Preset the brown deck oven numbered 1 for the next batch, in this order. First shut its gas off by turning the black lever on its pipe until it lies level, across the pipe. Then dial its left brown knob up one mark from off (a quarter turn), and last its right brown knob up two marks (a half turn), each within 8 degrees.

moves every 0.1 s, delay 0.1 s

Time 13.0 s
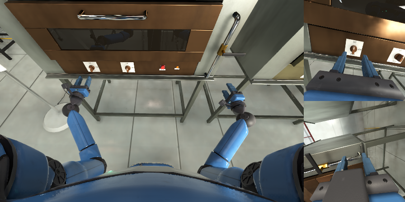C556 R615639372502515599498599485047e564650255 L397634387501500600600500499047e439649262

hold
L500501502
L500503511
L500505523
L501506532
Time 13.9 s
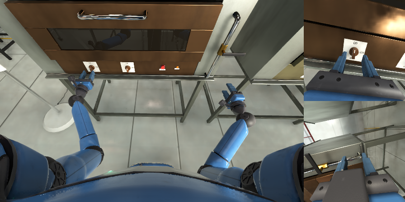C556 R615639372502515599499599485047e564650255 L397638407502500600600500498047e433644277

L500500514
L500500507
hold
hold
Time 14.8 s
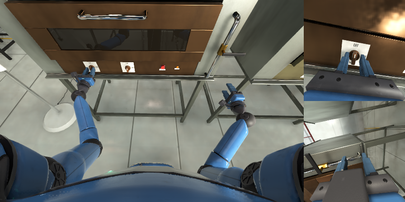C556 R615639372502515599499599485047e564650255 L397638411501500600600500499019e432643281

hold
hold
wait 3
L500499499501500508500
L500499499501500519500
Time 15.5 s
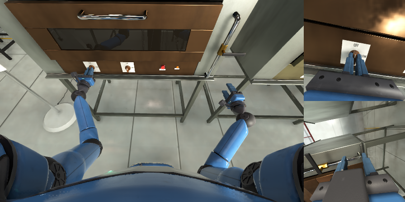C556 R615639372502515599499599485047e564650255 L397638411501500600600502499012e432643281

L500499499501500533500
L500499500501500545500
L500499500501500550500
L499499500501500552500
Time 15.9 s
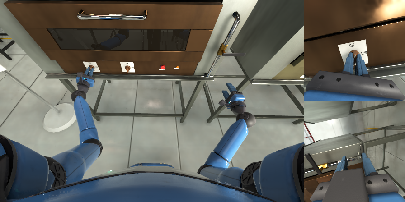C556 R615639372502515599498599485047e564650255 L397638411502500600578563499012e432643281

L499499500501500552500
L499498500501500551500
L498498500501500542500
L498498500501500531500
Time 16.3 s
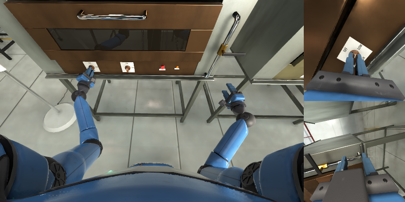C556 R615639372502515599498599485047e564650255 L398638411502500600522598499012e432643281

L498497500500500517500
L498497500500500506500
hold
hold
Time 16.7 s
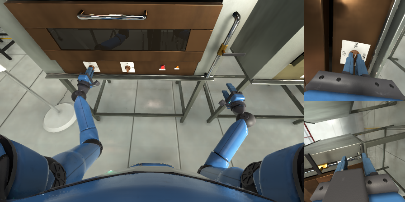C556 R615639372502515599499599485047e564650255 L398638411502500600499600500012e432643281

L500499499500500500500
hold
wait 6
L500499499500500500535
hold
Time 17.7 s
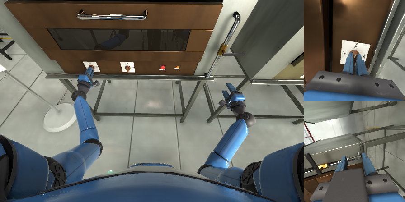C556 R615639372502515599499599485047e564650255 L398638411502500600499600500012e432643281

hold
hold
hold
hold
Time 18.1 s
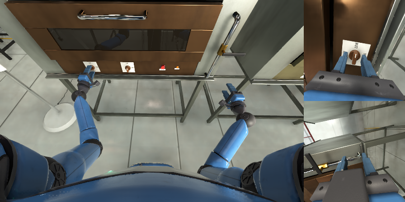C556 R615639372502515599499599485047e564650255 L398638411502500600499600500047e432643281

hold
L503500494500500502500
L506498485500500505500
L515497480501500513500
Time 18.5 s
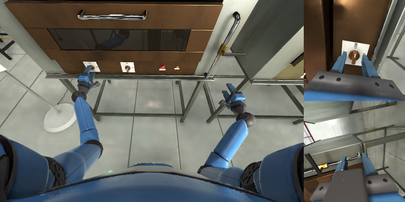C556 R615639372502515599499599485047e564650255 L399638408502501600495600499047e433644278

L527499479501500524500
L538500481501500531500
L546500485501500533500
L550500489501500533500
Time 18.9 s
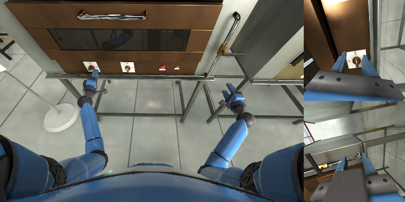C556 R615639372502515599499599485047e564650255 L415638400501500600454589500047e441648267

L551500491501500533500
L551500494500501533500
L549500497500501532500
L545500500501500532500
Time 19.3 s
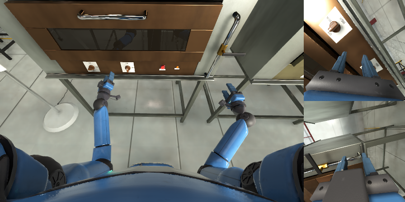C556 R615639372502515599499599485047e564650255 L437638397501501600416555501047e447650260

L541501502501500533500
L536501505501500532500
L531500508501500531500
L525500514500500522500
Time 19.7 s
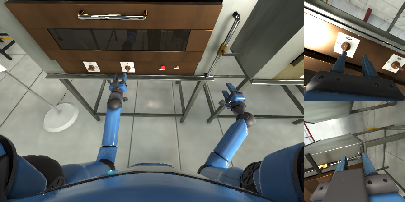C556 R615639372502515599499599485047e564650255 L454639399501500600400508501047e449650262

L519500522500500509500
L512500524
L505500521500501500460
L502500513499501500460
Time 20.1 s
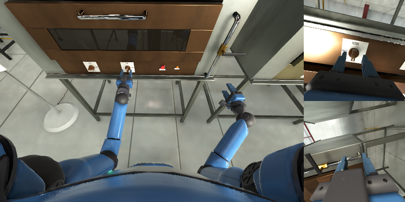C556 R615639372502515599498599485047e564650255 L459639409501500600400500501047e450647271

L500500504499500500460
hold
L500499499500500500460
L500499500500500500471
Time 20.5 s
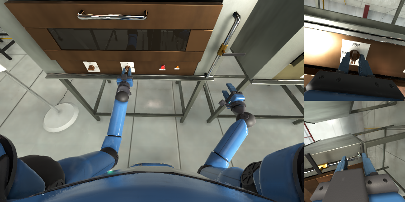C556 R615639372502515599499599485047e564650255 L459639410502500600400500502014e451647273

hold
hold
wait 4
L500500500501500508500
L500500500501500518500
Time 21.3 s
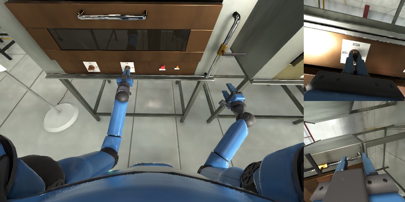C556 R615639372502515599498599485047e564650255 L459638410502501600400498502012e451647272

L500500500501500532500
L500500500501500545500
L500500500501500550500
L500500500501500551500
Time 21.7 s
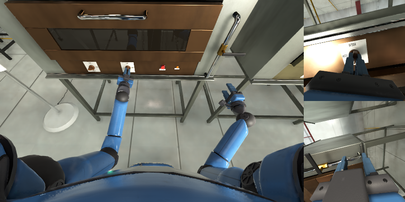C556 R615639372502515599499599485047e564650255 L460638410501500600416445501012e451647272

L500500500501500551500
L500500500501500552500
L500500500501500552500
L500500500501500551500
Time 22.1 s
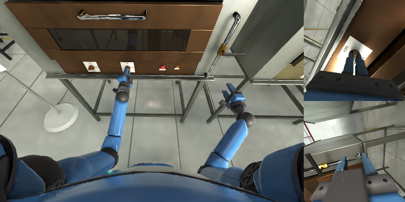C556 R615639372502515599499599485047e564650255 L459638410501500600480402500012e451647272

L500500500501500551500
L500500500501500552500
L500500500501500552500
L500501500501500551500
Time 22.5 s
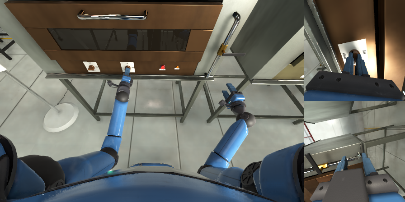C556 R615639372502515599499599485047e564650255 L459638410501500600556417499012e451647272

L500501500501500551500
L500501500501500550500
L500501500500500541500
L500501500500500530500
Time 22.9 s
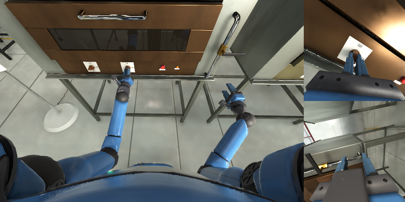C556 R615639372502515599499599485047e564650255 L460638410501499600598479498012e451647273

L500501500500500517500
hold
hold
L500501500500500500535
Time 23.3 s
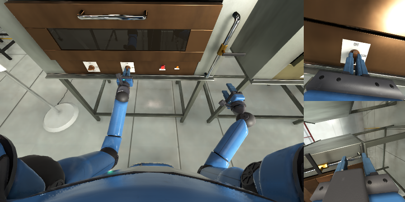C556 R615639372502515599499599485047e564650255 L459638410502499600600500498012e451647272

hold
hold
hold
hold
hold
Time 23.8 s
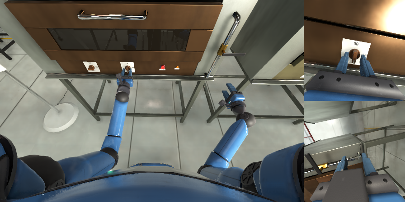C556 R615639372502515599499599485047e564650255 L460639410502500600600500498047e451647272

L500499498
L500499486
L500499472
L499499459
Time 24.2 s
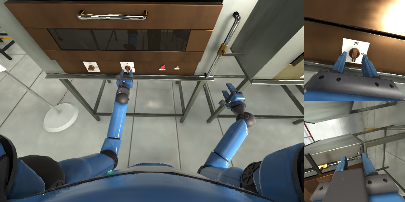C556 R615639372502515599499599485047e564650255 L460639404502500600600500498047e450649266

L499499452500500500500
L499500459
L499499471
L499500486
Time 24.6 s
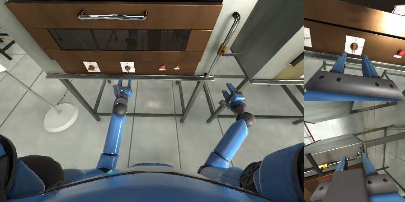C555 R615639372502515599499599485047e564650255 L459638387502500600600500498047e448651250

hold
L500500500
hold
hold
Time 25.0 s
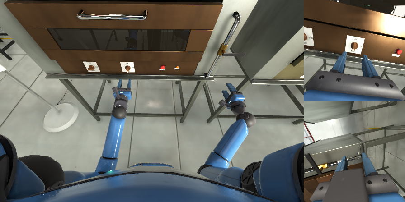C556 R615639372502515599499599485047e564650255 L459639385501500600600500499047e448651248

hold
hold
hold
hold
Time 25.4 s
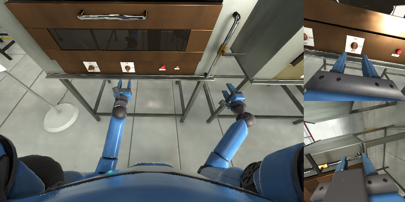C556 R615639372502515599499599485047e564650255 L459638385501500600600500499047e448651248

hold
hold
hold
hold
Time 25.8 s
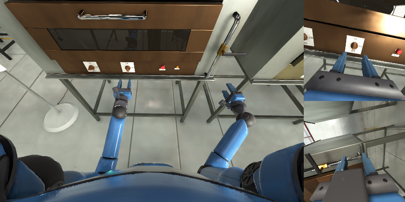C556 R615639372502515599499599485047e564650255 L459638385501500600600500499047e448651248

hold
hold
hold
hold
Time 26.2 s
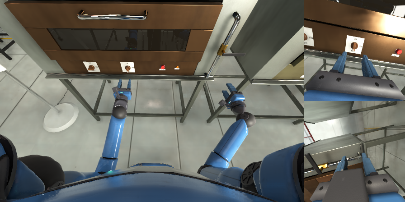C556 R615639372502515599499599485047e564650255 L459638385501500600600500499047e448651248

done
